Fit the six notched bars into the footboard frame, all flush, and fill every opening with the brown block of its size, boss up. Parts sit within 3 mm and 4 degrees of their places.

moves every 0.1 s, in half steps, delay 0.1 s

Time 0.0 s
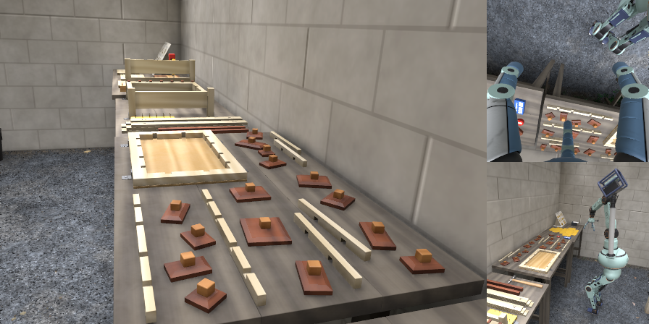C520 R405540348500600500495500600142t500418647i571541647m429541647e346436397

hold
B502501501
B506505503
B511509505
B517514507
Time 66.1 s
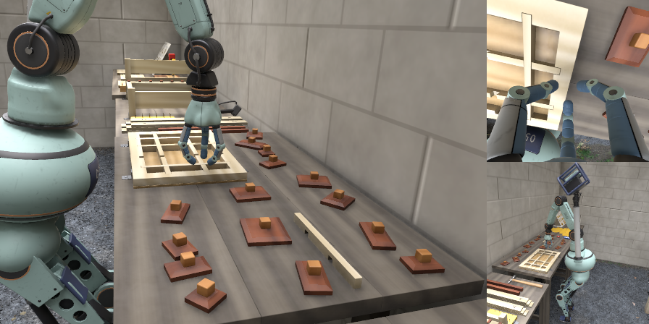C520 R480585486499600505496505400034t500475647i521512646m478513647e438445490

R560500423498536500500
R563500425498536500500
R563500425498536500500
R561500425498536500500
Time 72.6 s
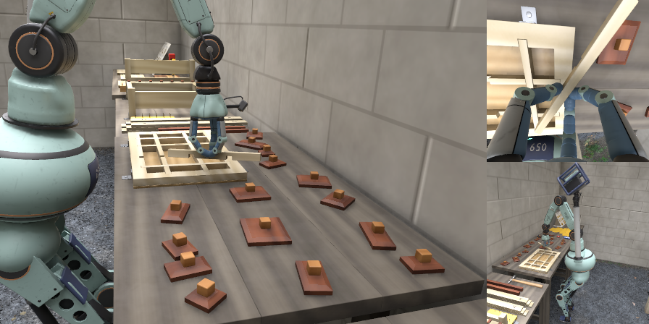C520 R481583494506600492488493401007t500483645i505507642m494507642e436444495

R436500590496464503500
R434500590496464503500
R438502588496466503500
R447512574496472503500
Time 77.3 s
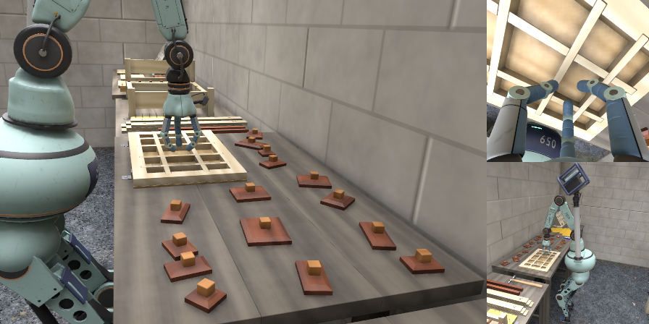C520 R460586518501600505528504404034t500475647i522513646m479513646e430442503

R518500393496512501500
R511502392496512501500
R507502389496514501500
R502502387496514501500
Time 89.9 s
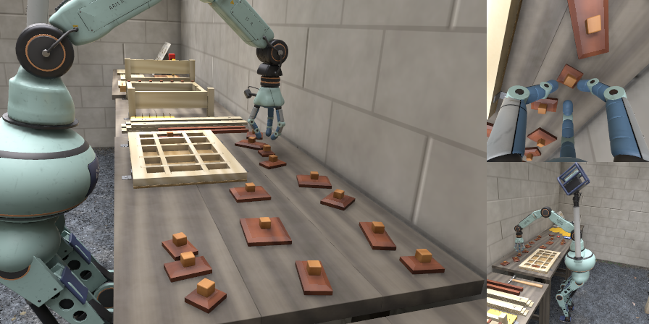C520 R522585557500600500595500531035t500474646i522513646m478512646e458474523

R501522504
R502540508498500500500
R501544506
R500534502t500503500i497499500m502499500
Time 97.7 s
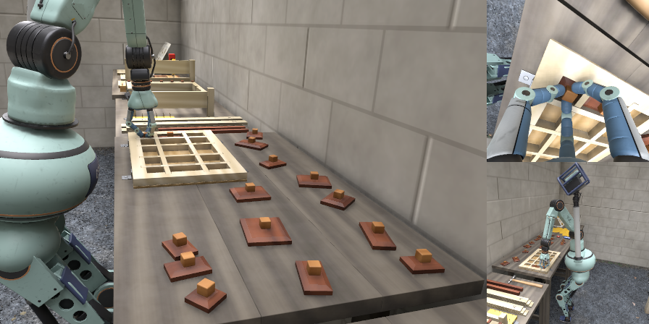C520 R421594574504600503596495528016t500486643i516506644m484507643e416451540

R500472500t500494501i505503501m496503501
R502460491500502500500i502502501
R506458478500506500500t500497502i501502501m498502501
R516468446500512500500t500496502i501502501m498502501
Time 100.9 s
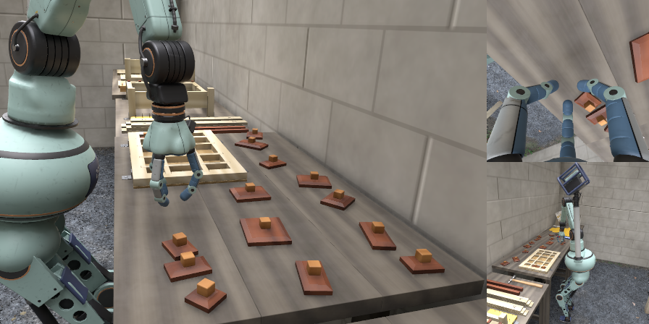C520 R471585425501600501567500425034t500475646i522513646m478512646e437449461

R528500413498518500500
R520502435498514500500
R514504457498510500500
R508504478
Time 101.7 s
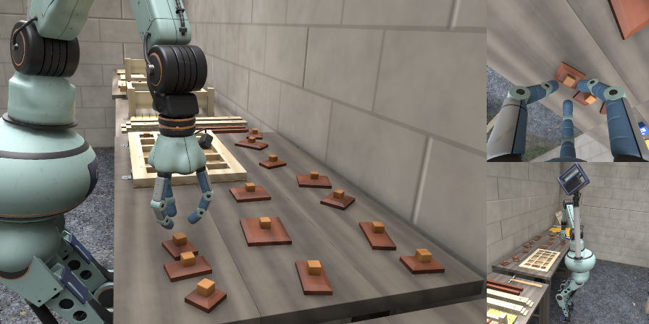C520 R477585406500600500556500417034t500475646i522513646m478512646e440457450

R503520504
R503540506
R503544504
R502534500498500500500
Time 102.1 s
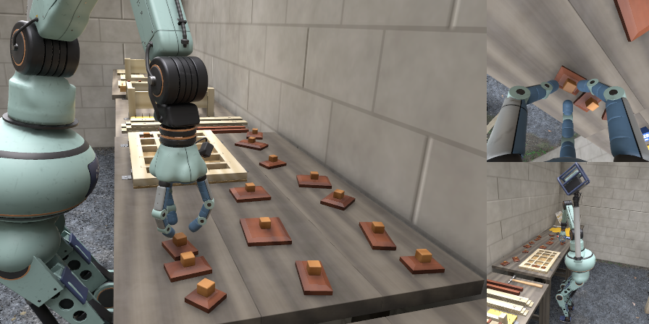C520 R477590407500600500556500417034t500475646i522513646m478512646e442459448

R500524500t500505499i494496498m506497498
R500514500t500503500i498498500m502499500
Rt500506498i493495497m508496497
Rt500499501i501501501m499501501
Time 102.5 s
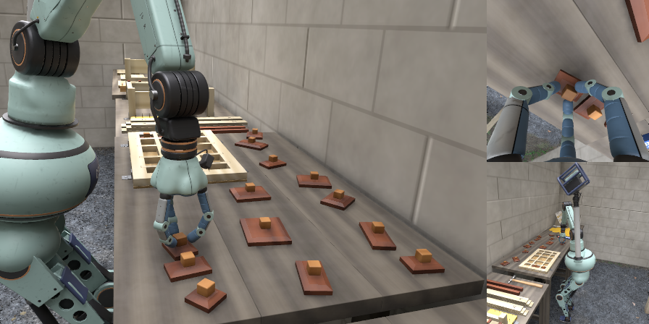C520 R478595407500600499556500417027t500478646i519511646m481511646e444462447

Rt500503501i498499501m502499501
Ri502502501m497502501
Rt500505500
Rt500503499i496498499m504497499
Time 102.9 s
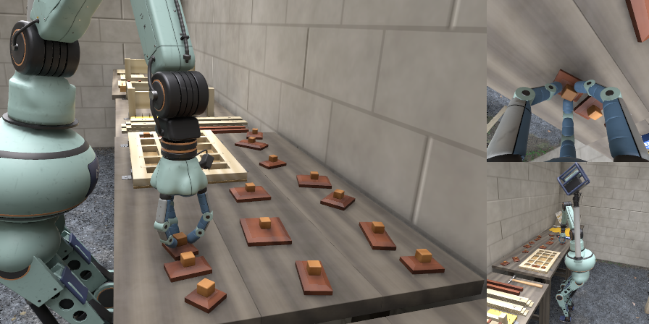C520 R478595407500600499556499417024t500481647i518510646m482511646e444462447

Rt500509495i486492494m515491494
Rt500501500i497498500m503498500
Rt500503499i496498498m504499498
Rt500512495i485493492m515493492
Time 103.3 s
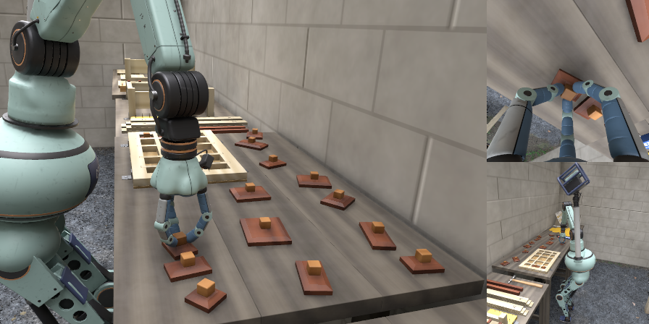C520 R478595407500600499556499417019t500484646i516509646m484508646e444462447

Rt500519489i476487484m524487484
R500492500t500517490i477488485m523488485
R500480500t500512493i478490487m522490487
R498462500i479491487m521491487
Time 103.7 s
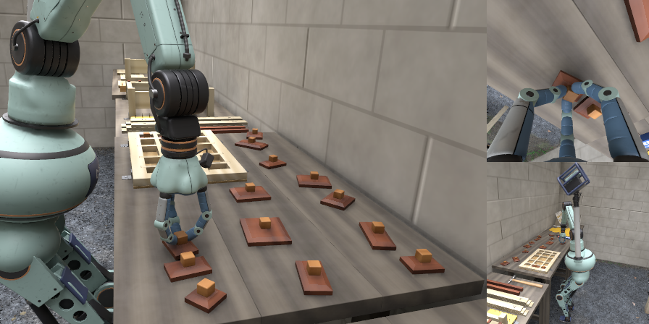C520 R478594407500600499556499417013t500490643i515507645m485507645e444462447

R500448500t500510494
R500444500t500510495i479492488m521492488
R500448500
R500468500
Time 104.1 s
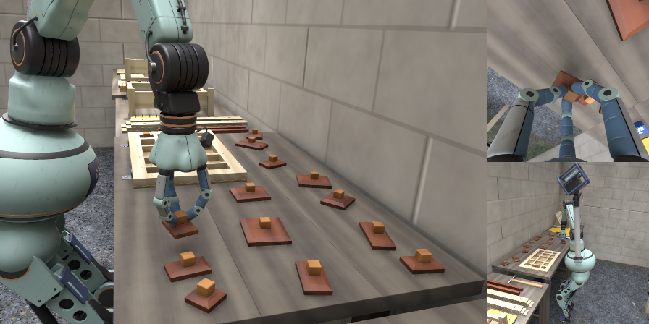C520 R478585407500600499556499417013t500490644i515507645m485507645e440456451

hold
Rt500509495i479493488m521493488
hold
R499500506500498500500i479494489m521494489
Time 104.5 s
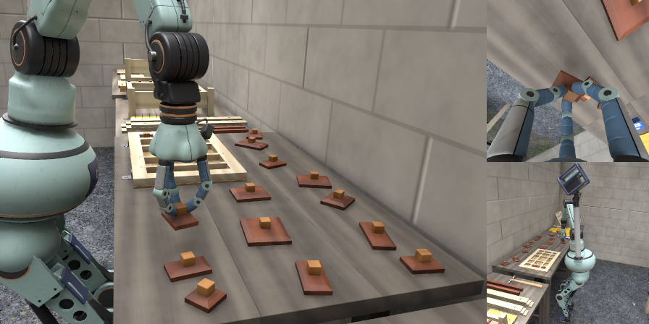C520 R478581407500600499556499417013t500490644i515507645m485507645e439454452

R498500531500494500500
R496500562500488500500t500508496i479495489
R493500589498482500500m521494489
R491500602498478500500
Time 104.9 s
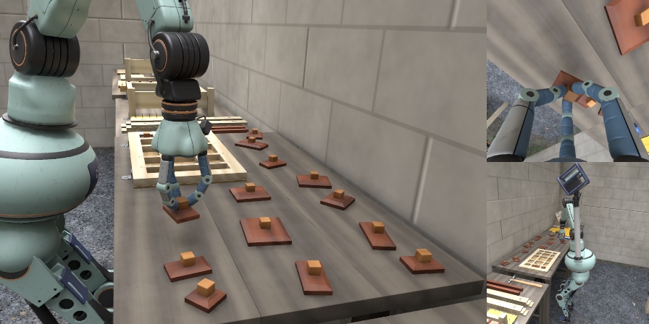C520 R477581416500600499561499421013t500490644i515508645m485507645e438452456

R491500608498478500500t500507496i480495489m520495489
R491500608500478500500i480495490
R492500605500478500500t500506497
R492500605500478502500i480495489m521495489
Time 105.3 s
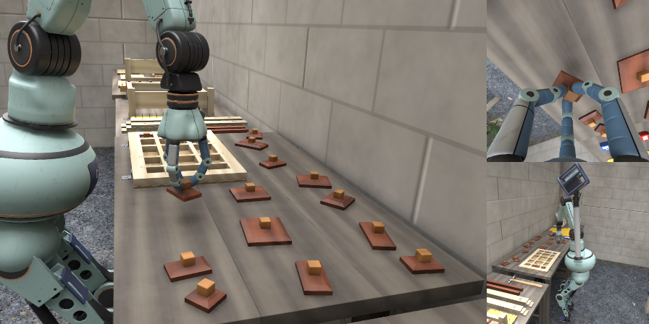C520 R475581436500600497572498431013t500490644i515508645m485507645e436446469

R491500608498478502500i479495489
R491500608498480500500
R491500608500480500500t500505497i480496489
R493500607500478502500m520496489
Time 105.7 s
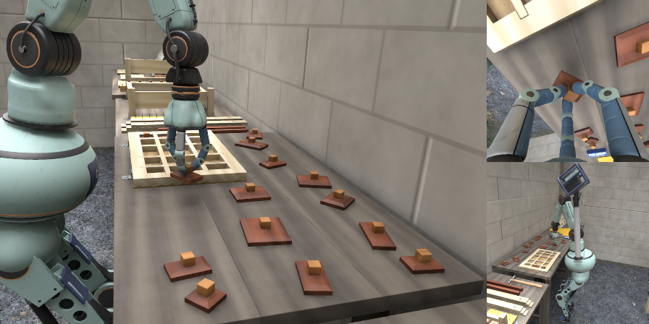C520 R472581459500600495583497444013t500490644i515508645m485508645e433442481

R493500607500478502500
R493500607500478500500i479495489m521495489
R491500608500478500500i477494487m523494487
R491500610500478502500t500506497
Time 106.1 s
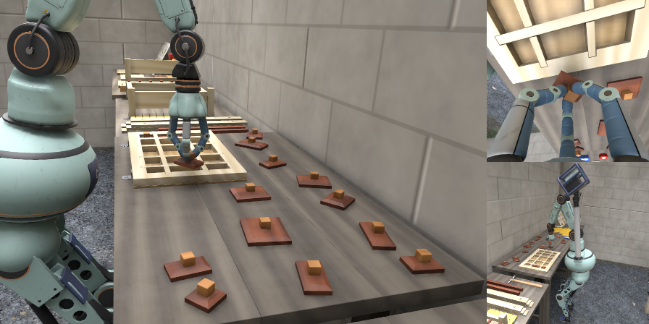C520 R470581486501600494592497460013t500490644i515508645m485508645e430441491

R493500609500478502500i476494487m524494487
R493500607500478502500i477494487m523494487
R493500607500478502500i477495488m523495488
R493500609500478502500t500505498
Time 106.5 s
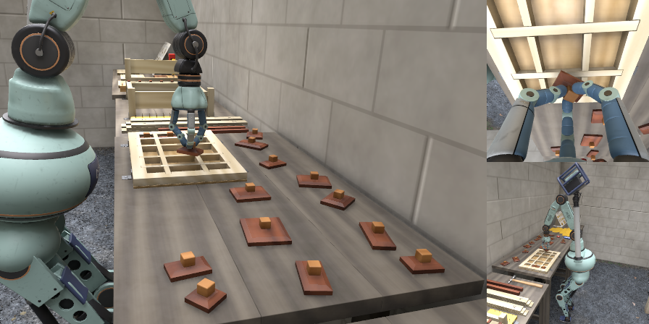C520 R467581509500600493597498476013t500490644i515508645m485508645e429441500

R493500609498478502500
R493502607498480502500i478496488m522495488
R493502609500480502500t500504498m522496488
R493500607500478502500i479496489
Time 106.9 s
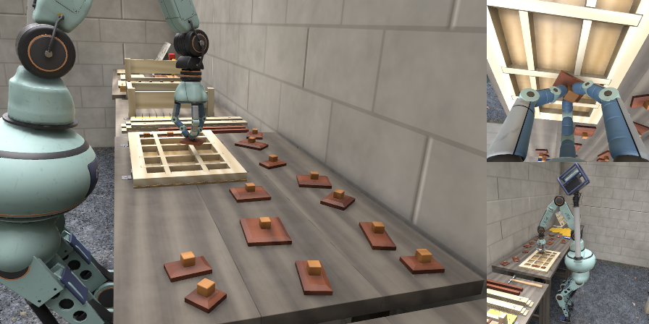C520 R465581532501600491600499492013t500490644i515508645m485508645e429443510

R493500607500478502500t500503498m521496489
R493500607499478504500t500503499i479497489
R493500609499478504500t500502499m521497489
R493500607500478502500t500503499
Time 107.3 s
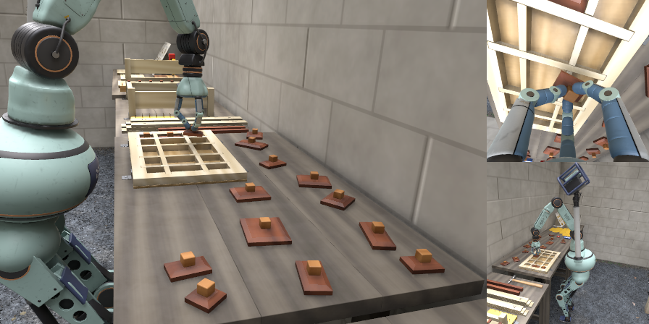C520 R462581556500599489600501509014t500490644i515508645m485508645e429447522

R492500604500480502500
R491502602500480502500t500502499
R493510589500482502500
R495518568500486502500i480497490
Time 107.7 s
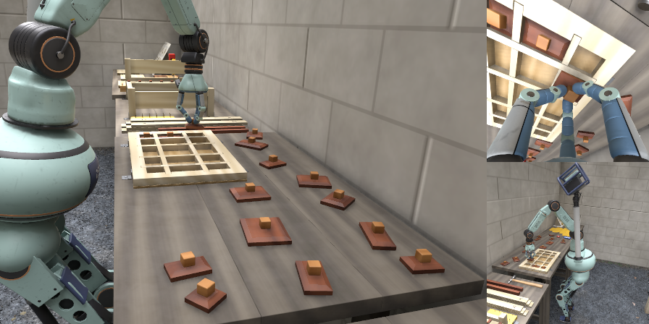C520 R460581578500599489597502524014t500490644i515508645m485508645e429454534

R498524539500490502500m520497490
R499526516t500501499
R499518504500498500500
hold
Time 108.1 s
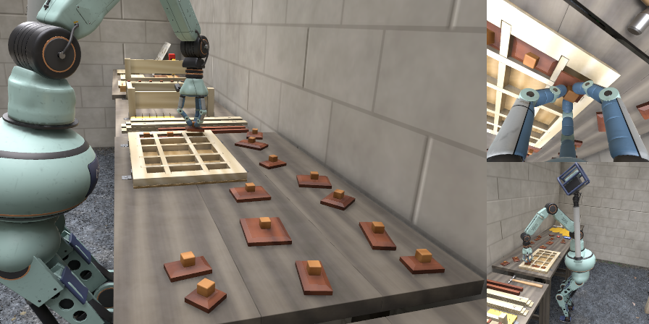C520 R459586586500599488595504530014t500489644i515508645m485508645e430460541

Rt500503499i477495487m524495487
R500500500502500500500i475495486m525495486
Ri476496487m524495487
Ri477496488m523496488
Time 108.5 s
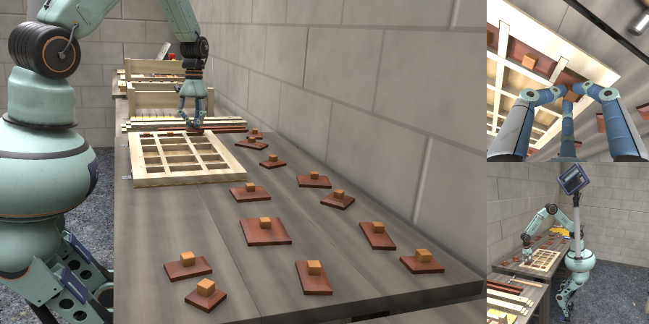C520 R459586586500599489595503530014t500489644i515508645m485508645e430460541

Rt500502499i478497488m522497488
Ri478497489m522497489
R502502500i479497489m521497489
R502508502498500502500t500501499
R503514504497500505500
R506512509
R506508511t500503499i477496487m524496487
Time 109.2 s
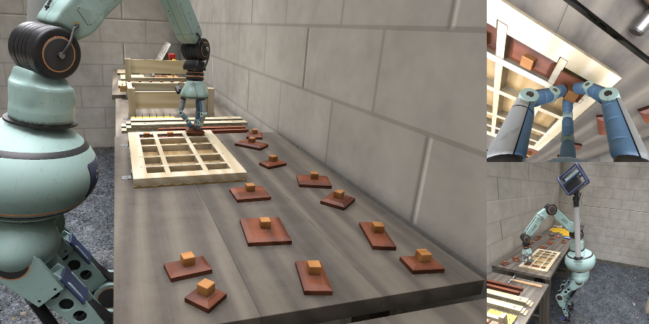C520 R460588586499599488595505530014t500489644i515508645m485508645e432462543

R503508504506500497500i475495486m525495486
R500512498513500493500m524496487
R497516494519500492500i477496488
R497518494521500492500i478497488
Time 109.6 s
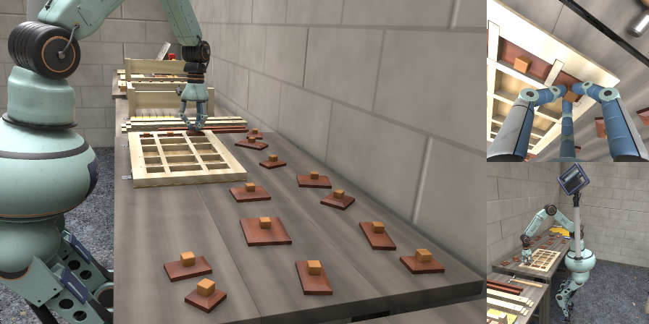C520 R460590587500600491595502530014t500489644i514508644m484508645e432462543

R499518494
R499514496504500497500t500502499i478497489m523497488
R500510500i478497489
hold
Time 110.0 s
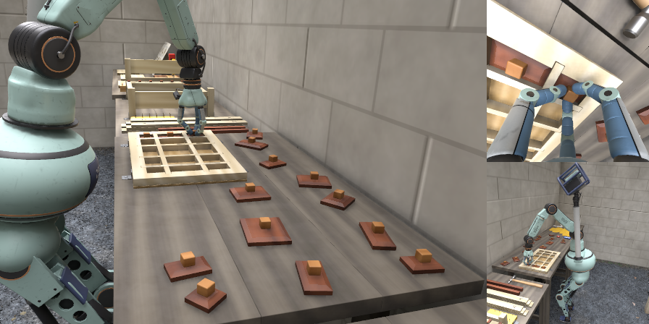C520 R460593586504600500595496530014t500489644i515508644m485508645e432461541

hold
Ri479497489
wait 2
Rt500501499i489497495m511497495
Rt500499500i499500500m501500500
Rt500498500i502501500m498501500
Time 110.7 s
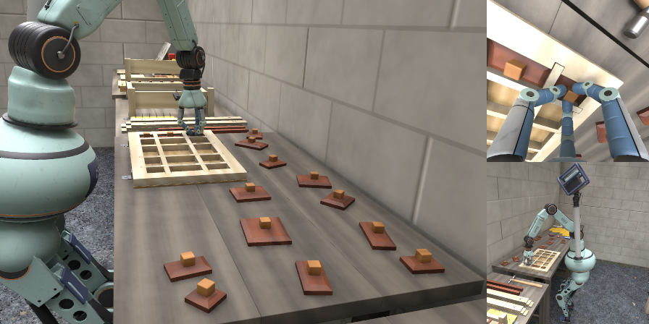C520 R460594586504600501595496530014t500489644i515508645m485508645e432461541

Rt500496500i503503500m497503500
Ri503503500
hold
R500500500i504502501m497502501
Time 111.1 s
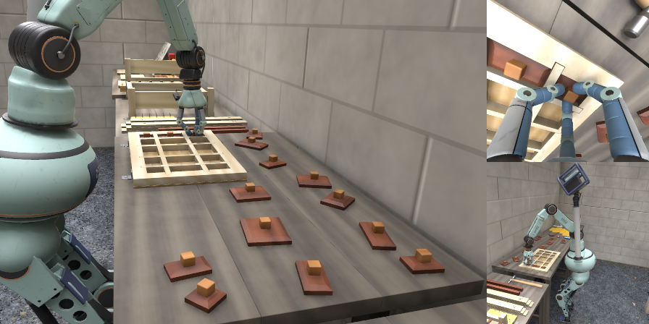C520 R460594586504600500595496530019t500485644i516509644m483509644e432461541

Ri504502501m497502501
R500494500t500493501i508505502m493505502
R500482500t500492502i510506503m492506503
R502468502t500493502m495504502
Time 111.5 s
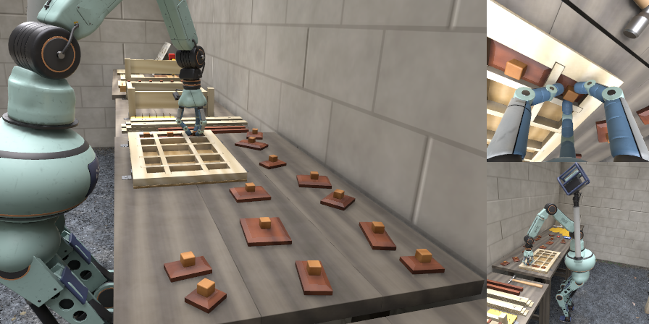C520 R460593586504600501595496530025t500483645i519511645m480511645e432461541

R509458504t500496501i500500501m501500500
R531462512500506502500
R562478526500512502500
R585494538500516502500i498499500
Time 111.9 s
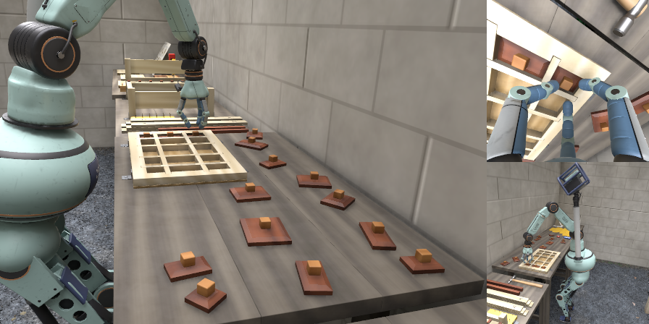C520 R463586588504600501596496528037t500475647i524514647m477513647e431458538

R594500543500518502500
R594500545500518502500
R596500542500516500500
R596500542500516500500
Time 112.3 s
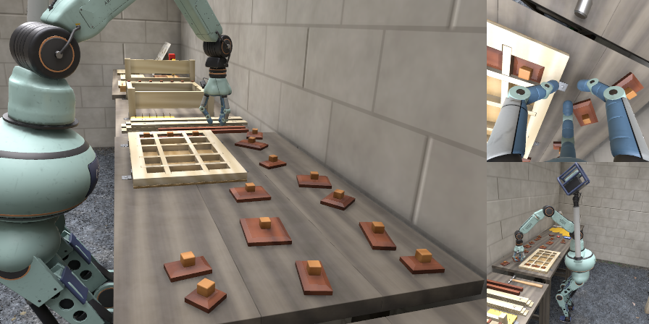C520 R482585597502600500599498516035t500475647i522513647m478513646e439468542

R594500543502518500500
R587500540502516500500
R578500536500514500500
R563500528500512500500
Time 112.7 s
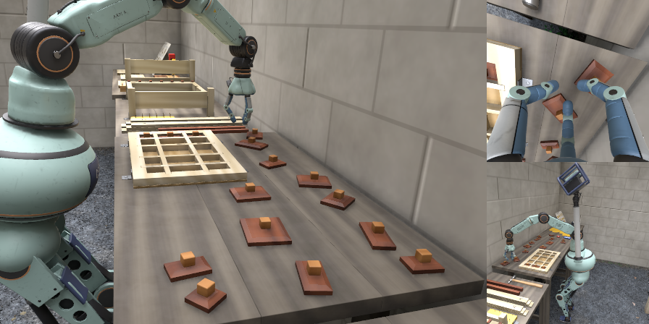C520 R500585605501600500600499505035t500475647i522513647m478513646e448485547

R547502521502508500500
R529502515502504500500
hold
hold
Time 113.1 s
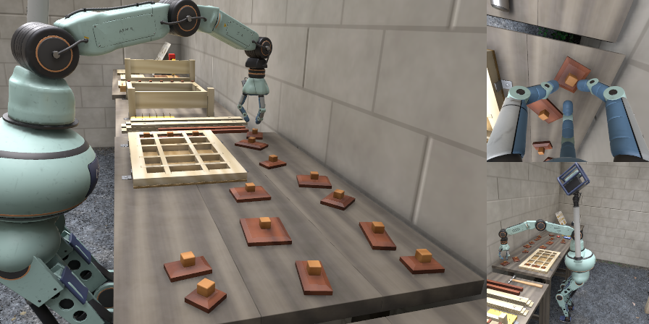C520 R512585611499600500600501497035t500475647i522513647m478513646e453502551

R500500500
hold
hold
R501520504500500498500
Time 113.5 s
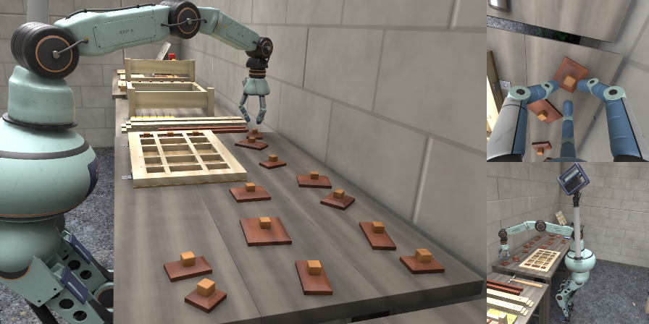C520 R512585611500600500600500497035t500475647i522513647m478513646e453503551

R502540508
R499544506
R500534502t500502500i497499500m503498500
R500524500t500505498i494497497m505497498
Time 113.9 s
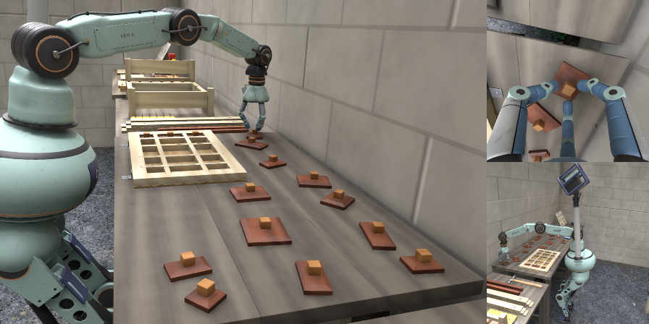C520 R512593612500600500600500497035t500475647i522513647m478513646e453507552

R500516500t500502500i498499500m502499500
Rt500505498i493496497m506496497
Rt500498501i502501501m498501501
Rt500504499i495497498m505497498
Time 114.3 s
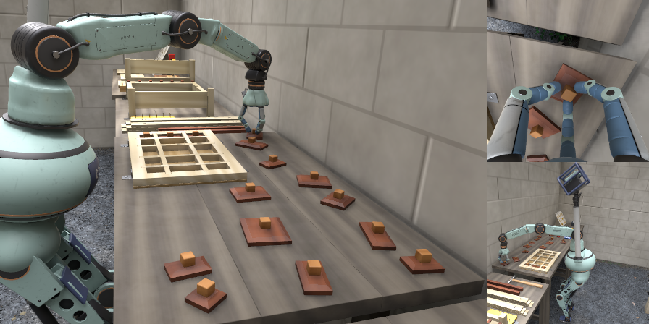C520 R513595612501600500600499497024t500480645i517510645m482510645e454509552

Rt500510496i487493494m514493494
Rt500519491i477487486m524487486
Rt500518490i475487483m525487483
hold
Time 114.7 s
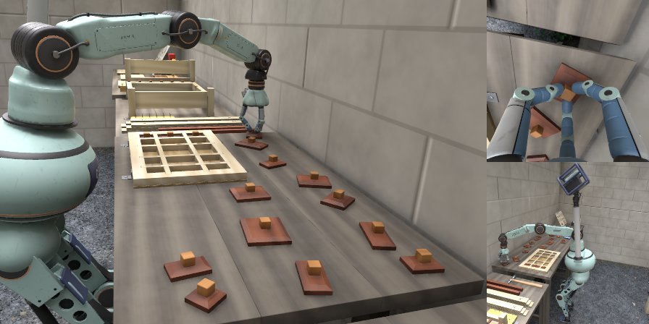C520 R513595612501600500600499497016t500485644i515507644m485507644e454509552

R500492500
R500480500t500514492i475489483m524488484
R500462500
R500448500m525489484
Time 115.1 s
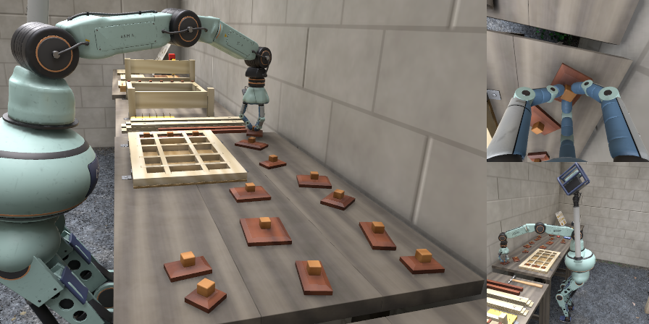C520 R513592612501600500600499497015t500486643i515506644m485507644e454508552

R500442500
R500448500
R500468500
hold
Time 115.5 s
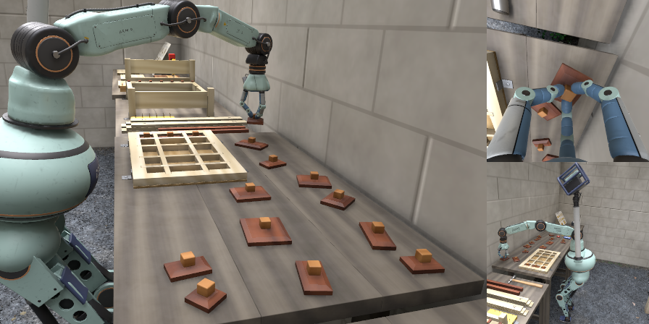C520 R513582612501600500600499497015t500486643i515506644m485507644e453502551

R500500500
hold
R497500496i474490484m525490484
R478500480500496498500
R455498460499492496500
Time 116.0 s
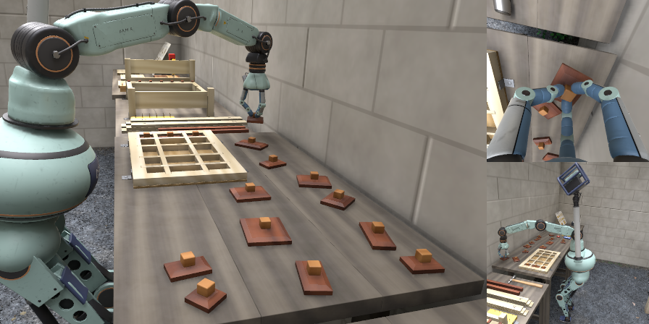C520 R512581612501600500600499497015t500486643i515506644m485507644e452501551

R432496442497488494500
R419498430497484494500
R416500427497484494500
R416502425495484495500
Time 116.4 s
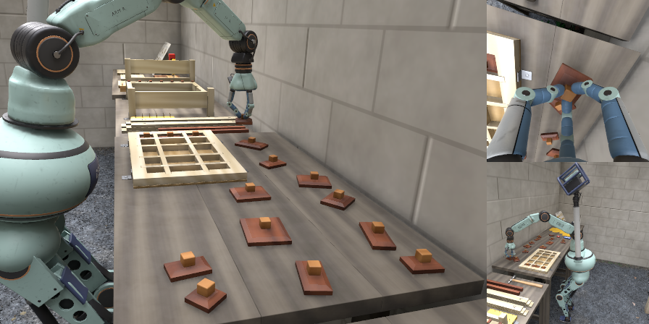C520 R500581600505600499600495506015t500486643i515506644m485507644e445476544

R414502425495484495500i474491483m526491484
R414502425495484495500
R416502427495484495500
R421504430495486495500
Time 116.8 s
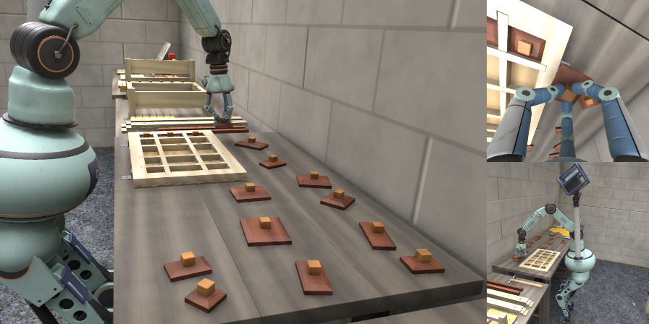C520 R484581586510599498598490516015t500486643i515507644m485507644e436459535

R431510440495488497500
R446518454495490497500
R468526472496492499500
R486530489t500513493i473491482m527491483
